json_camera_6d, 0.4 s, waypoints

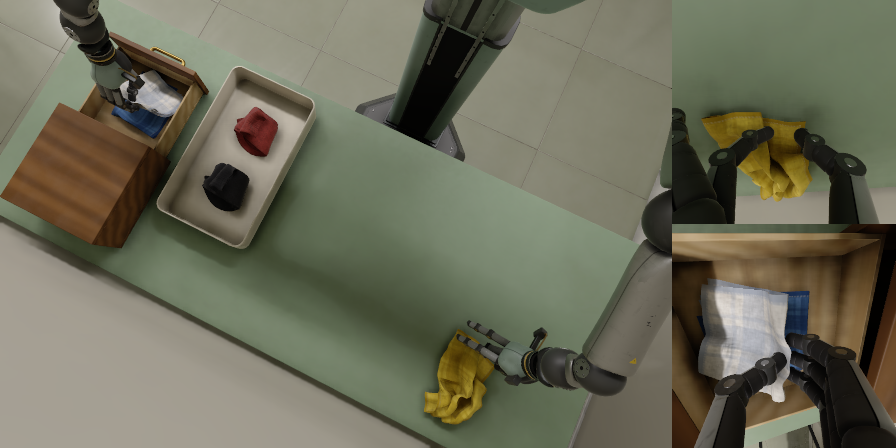R -534 -324 966, -11 34 93, -44 82 -36, 0, tips 0 -6 142, 23 11 146, 0 11 146, -23 7 146. L 393 342 930, -17 28 94, 70 71 -8, 22, tips 0 21 145, 23 -103 129, 0 -19 147, -23 -103 129. Base. Camera 1783, 0 -14 -99
{"right": {"position": [-0.534, -0.324, 0.966], "rotation": [0.890, 0.451, -0.058, -0.441, 0.824, -0.355], "gripper": 0.000, "thumb": [0.000, -0.006, 0.142], "index": [0.023, 0.011, 0.146], "middle": [0.000, 0.011, 0.146], "ring": [-0.023, 0.007, 0.146]}, "left": {"position": [0.393, 0.342, 0.930], "rotation": [0.689, -0.649, 0.323, 0.703, 0.706, -0.082], "gripper": 0.022, "thumb": [0.000, 0.021, 0.145], "index": [0.023, -0.103, 0.129], "middle": [0.000, -0.019, 0.147], "ring": [-0.023, -0.103, 0.129]}, "base": [0.000, 0.000, 0.000]}

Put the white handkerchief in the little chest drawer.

{"right": {"position": [-0.545, -0.300, 0.989], "rotation": [0.890, 0.452, -0.057, -0.441, 0.824, -0.356], "gripper": 0.000, "thumb": [0.000, 0.004, 0.137], "index": [0.023, 0.010, 0.146], "middle": [0.000, -0.002, 0.140], "ring": [-0.023, 0.006, 0.146]}, "left": {"position": [0.393, 0.341, 0.930], "rotation": [0.689, -0.649, 0.323, 0.703, 0.706, -0.082], "gripper": 0.022, "thumb": [0.000, 0.021, 0.145], "index": [0.023, -0.103, 0.129], "middle": [0.000, -0.019, 0.147], "ring": [-0.023, -0.103, 0.129]}, "base": [0.000, 0.000, 0.000]}
